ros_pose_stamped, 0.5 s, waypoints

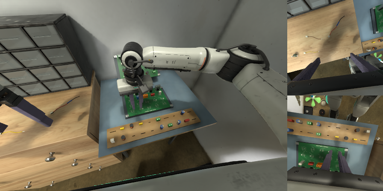R 425 -17 935, 1 0 -100, -12 99 0, 25. L 330 350 1036, 0 0 -100, 0 -100 0, 128. Base. Head -8 49. Camera 147 -11 1330, 65 -9 -75, -14 -99 0
right_pose: {position: {x: 0.4255, y: -0.0170, z: 0.9355}, orientation: {x: -0.061, y: 0.998, z: -0.001, w: 0.004}}
right_gripper: {position: 0.0248}
left_pose: {position: {x: 0.3300, y: 0.3501, z: 1.0363}, orientation: {x: -1.000, y: 0.001, z: 0.000, w: 0.001}}
left_gripper: {position: 0.1280}
base: {forward: 0.0000, left: 0.0000, turn_left: 0.000}
head: {pan: -0.140, tilt: 0.854}

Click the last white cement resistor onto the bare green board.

right_pose: {position: {x: 0.2986, y: 0.1040, z: 0.9095}, orientation: {x: -0.062, y: 0.998, z: 0.001, w: 0.001}}
left_pose: {position: {x: 0.3300, y: 0.3501, z: 1.0364}, orientation: {x: -1.000, y: 0.001, z: -0.001, w: 0.001}}
